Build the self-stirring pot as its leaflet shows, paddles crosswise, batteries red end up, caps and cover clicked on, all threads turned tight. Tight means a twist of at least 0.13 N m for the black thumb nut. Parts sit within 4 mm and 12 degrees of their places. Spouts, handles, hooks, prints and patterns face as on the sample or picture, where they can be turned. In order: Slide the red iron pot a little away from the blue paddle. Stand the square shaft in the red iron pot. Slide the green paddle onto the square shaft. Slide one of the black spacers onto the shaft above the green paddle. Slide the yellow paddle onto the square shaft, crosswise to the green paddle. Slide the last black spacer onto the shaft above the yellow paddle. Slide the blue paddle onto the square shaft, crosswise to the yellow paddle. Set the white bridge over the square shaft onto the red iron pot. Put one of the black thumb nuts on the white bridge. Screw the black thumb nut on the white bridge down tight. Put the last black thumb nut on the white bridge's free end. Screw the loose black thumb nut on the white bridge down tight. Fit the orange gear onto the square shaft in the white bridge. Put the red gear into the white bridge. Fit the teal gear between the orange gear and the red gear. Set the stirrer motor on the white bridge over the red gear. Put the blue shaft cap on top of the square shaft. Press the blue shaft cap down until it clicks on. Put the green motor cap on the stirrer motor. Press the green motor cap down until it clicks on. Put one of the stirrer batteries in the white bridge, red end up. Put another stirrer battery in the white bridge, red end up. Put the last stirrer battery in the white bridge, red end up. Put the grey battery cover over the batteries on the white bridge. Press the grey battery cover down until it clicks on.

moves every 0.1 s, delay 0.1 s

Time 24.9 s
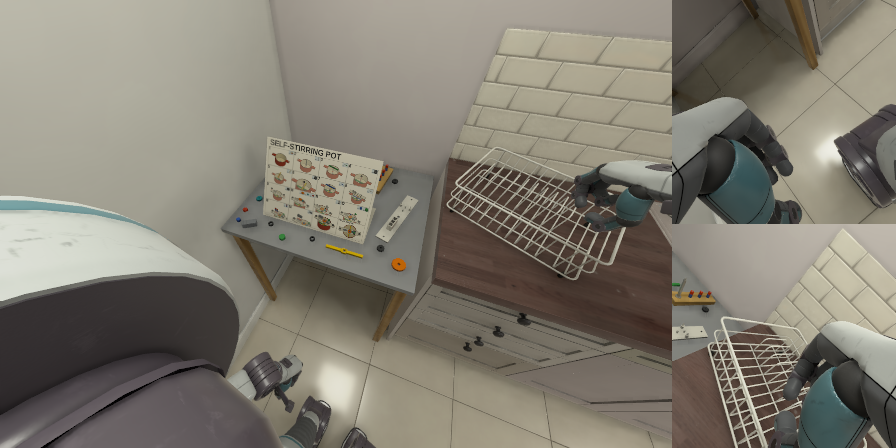C551 R633595329510599511508488599006t525540633i526577635m509554593e660527189 L456745267477589461454455424030t521467653i530417654m506417655e381627204 E531551

R501507489495507506500
R500505493497504504500
R501501496498502502500
R500500499
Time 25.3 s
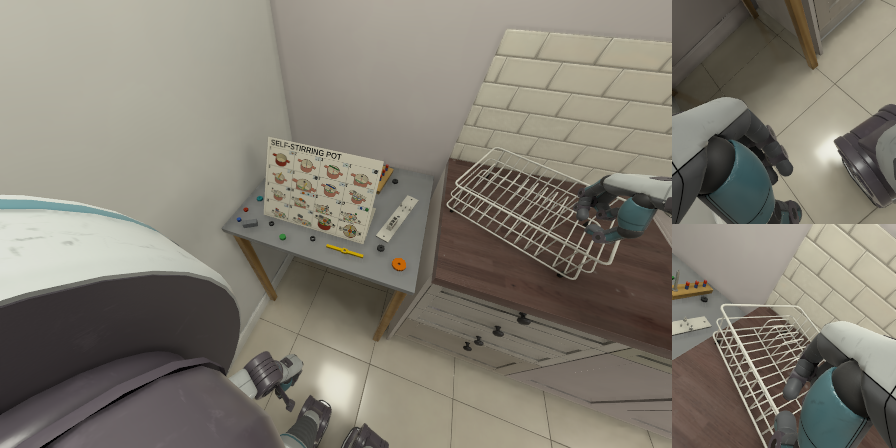C551 R633598325501600504519496598006t525540633i526577635m509554593e660528187 L456745267477589461454455424030t521467653i530417654m506417655e381627204 E531551

R500500500500500500500
hold
hold
B501501501
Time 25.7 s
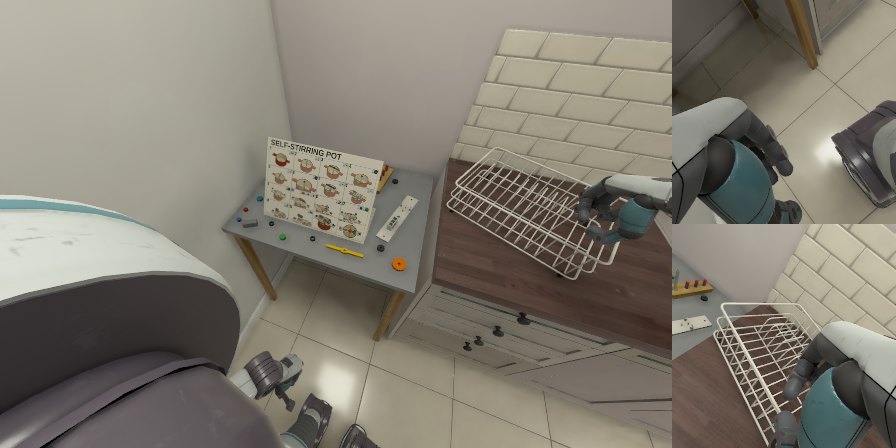C551 R633598324501600503520497598006t525540633i526577635m509554593e660528187 L456745267477589461454455424030t521467653i530417654m506417655e381627204 E531551

B504504506
B509509515
B514514525
B519520534
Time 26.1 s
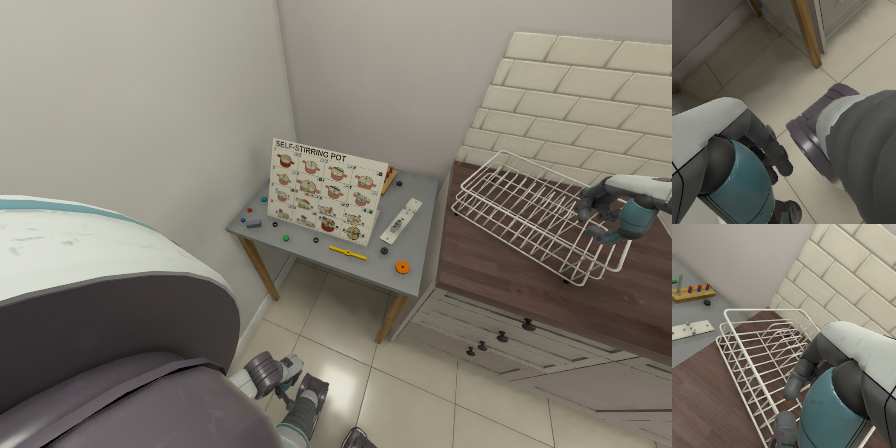C551 R633598325500600504520496598006t525540633i526577635m509554593e660528186 L456745268477589462454455423030t521467653i530417654m506417655e381627206 E531551

B524525542
R499500503 B528530549
B531534554
B533537559
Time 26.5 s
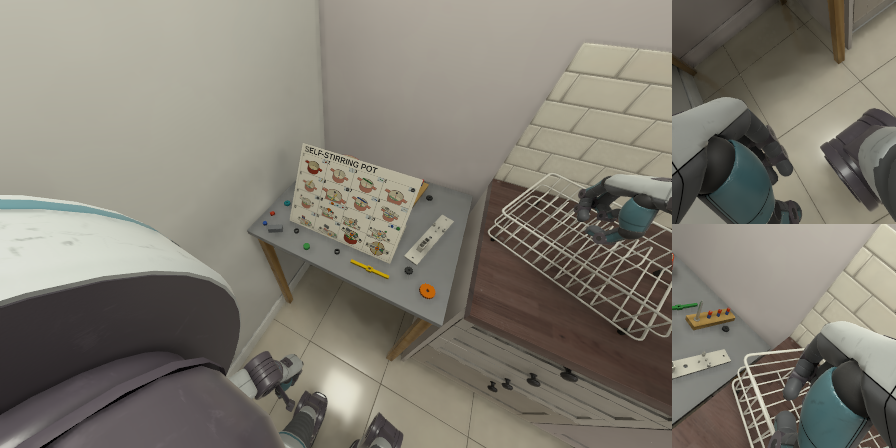C551 R633598325500600504520496598006t525540633i526577635m509554593e660528182 L456745267477589461454455423030t521467653i530417654m506417655e381627205 E531551

B535539563
B536540565
B537540566
B537540566
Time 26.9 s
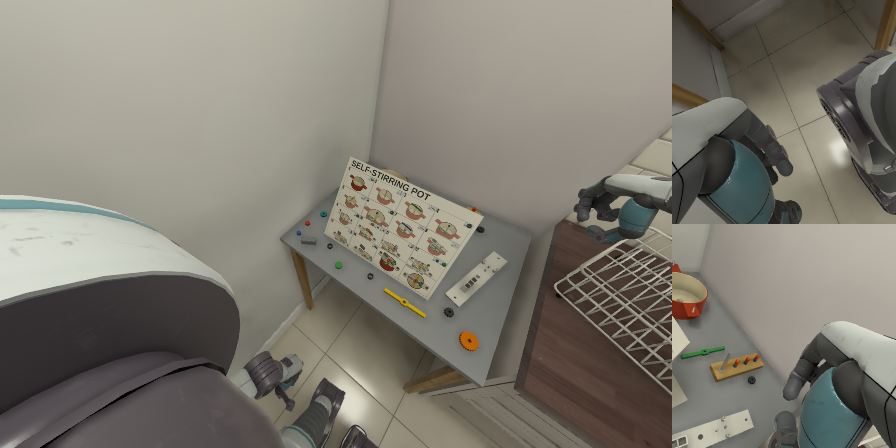C551 R633598324500600503520497598006t525540633i526577635m509554593e660527180 L456745267477589461454455424030t521467653i530417654m506417655e381627204 E531551

B536539564
B534538560
B531535556
B528531551
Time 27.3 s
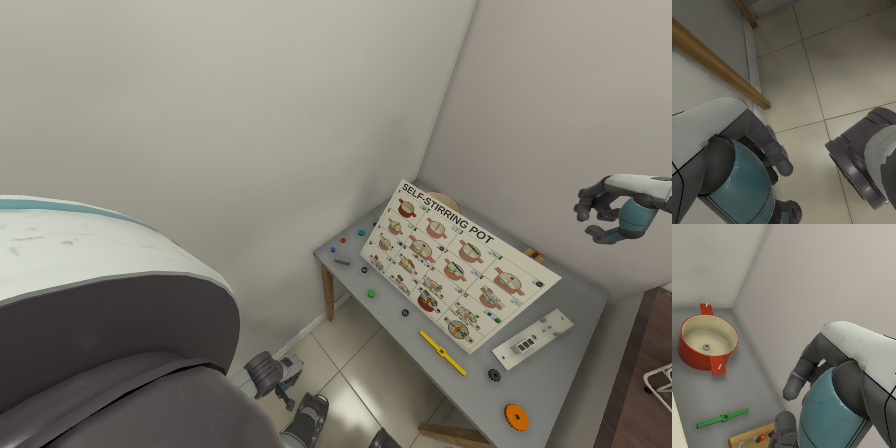C551 R633598324500600503520497598006t525540633i526577635m509554593e660527181 L456745267477589461454455424030t521467653i530417654m506417655e381627204 E531551

B524526544
B520521536
B516516527
B511511518
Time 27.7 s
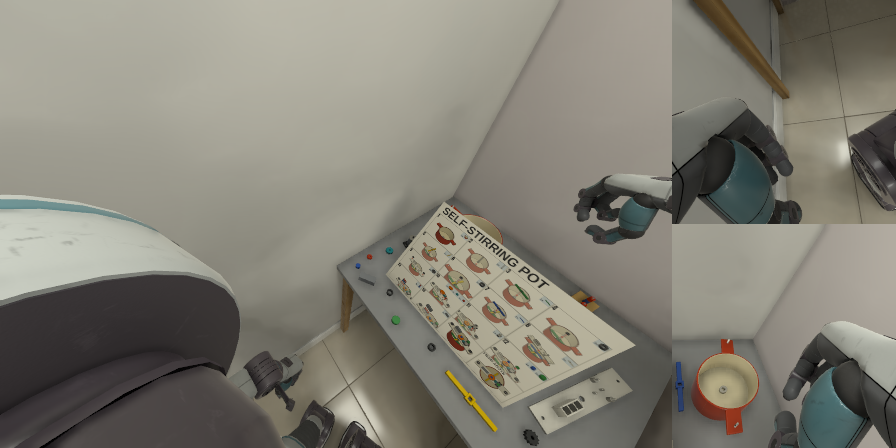C552 R633598324501600503520497598006t525540633i526577635m509554593e660527184 L456745267477589461454455424030t521467653i530417654m506417655e381627204 E531551

B505505509
hold
hold
hold
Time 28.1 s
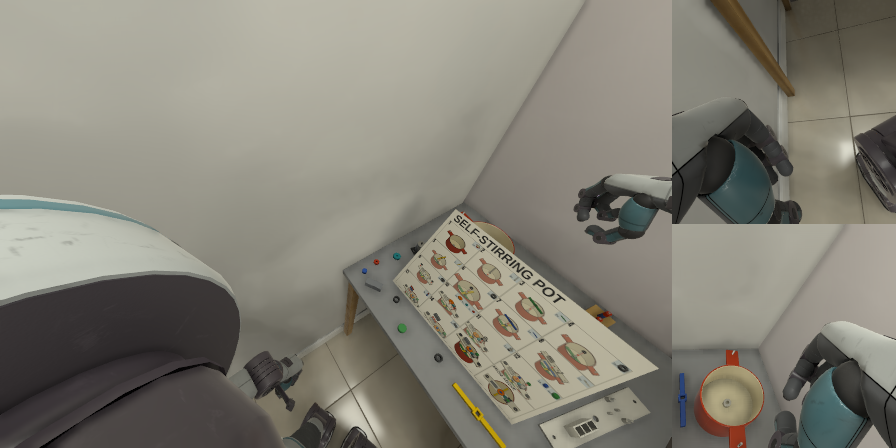C551 R633598324501600503520497598006t525540633i526577635m509554593e660527187 L457745267477589461454455424030t521467653i530417654m506417655e381627204 E531551

hold
hold
hold
hold
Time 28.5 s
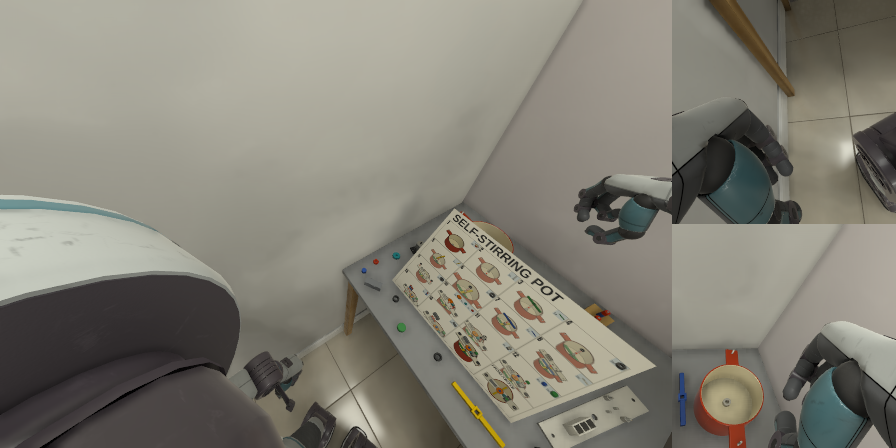C551 R633598324501600503520497598006t525540633i526577635m509554593e660528187 L456745267477589461454455424030t521467653i530417654m506417655e381627204 E531551

hold
hold
hold
E497500
